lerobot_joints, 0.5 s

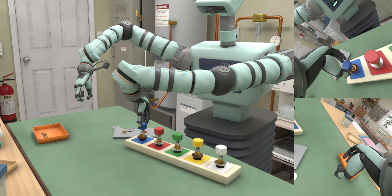R joints -49 128 45 96 139 -36 5, 528 -352 981, -5 17 -98, 96 29 0, 14, tips 15 20 90, 14 58 91, 5 36 63. L joints 96 5 -50 36 156 -139 -50, 498 -74 949, -1 0 -100, 92 39 0, 33, tips 13 -16 105, 20 -62 105, 5 -62 105. Torso joints 204. Base. Camera 1191 576 1263, -72 -65 -23, -67 74 0
{"right_j1.pos": -49.0, "right_j2.pos": 127.9, "right_j3.pos": 45.4, "right_j4.pos": 95.8, "right_j5.pos": 138.7, "right_j6.pos": -36.2, "right_j7.pos": 5.2, "right_grip.pos": 18, "right_thumb_x.pos": 14.6, "right_thumb_y.pos": 20.4, "right_thumb_z.pos": 90.3, "right_index_x.pos": 14.2, "right_index_y.pos": 58.4, "right_index_z.pos": 91.3, "right_middle_x.pos": 5.3, "right_middle_y.pos": 36.5, "right_middle_z.pos": 62.8, "left_j1.pos": 95.7, "left_j2.pos": 5.3, "left_j3.pos": -50.4, "left_j4.pos": 35.9, "left_j5.pos": 155.5, "left_j6.pos": -139.0, "left_j7.pos": -49.7, "left_grip.pos": 42, "left_thumb_x.pos": 12.7, "left_thumb_y.pos": -16.2, "left_thumb_z.pos": 104.6, "left_index_x.pos": 19.7, "left_index_y.pos": -62.3, "left_index_z.pos": 105.4, "left_middle_x.pos": 5.4, "left_middle_y.pos": -62.1, "left_middle_z.pos": 105.3, "t1.pos": 204.4, "forward.pos": 0.0, "left.pos": 0.0, "turn_left.pos": 0.0}

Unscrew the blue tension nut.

{"right_j1.pos": -49.1, "right_j2.pos": 127.9, "right_j3.pos": 45.4, "right_j4.pos": 95.7, "right_j5.pos": 138.8, "right_j6.pos": -36.1, "right_j7.pos": 5.1, "right_grip.pos": 18, "right_thumb_x.pos": 14.8, "right_thumb_y.pos": 20.3, "right_thumb_z.pos": 90.3, "right_index_x.pos": 13.9, "right_index_y.pos": 58.3, "right_index_z.pos": 91.4, "right_middle_x.pos": 5.3, "right_middle_y.pos": 36.4, "right_middle_z.pos": 62.3, "left_j1.pos": 95.3, "left_j2.pos": 4.9, "left_j3.pos": -50.2, "left_j4.pos": 35.1, "left_j5.pos": 154.5, "left_j6.pos": -138.6, "left_j7.pos": -50.7, "left_grip.pos": 12, "left_thumb_x.pos": 13.3, "left_thumb_y.pos": -29.7, "left_thumb_z.pos": 102.3, "left_index_x.pos": 19.3, "left_index_y.pos": -52.9, "left_index_z.pos": 104.2, "left_middle_x.pos": 5.4, "left_middle_y.pos": -53.2, "left_middle_z.pos": 103.7, "t1.pos": 204.4, "forward.pos": 0.0, "left.pos": -0.2, "turn_left.pos": 0.0}
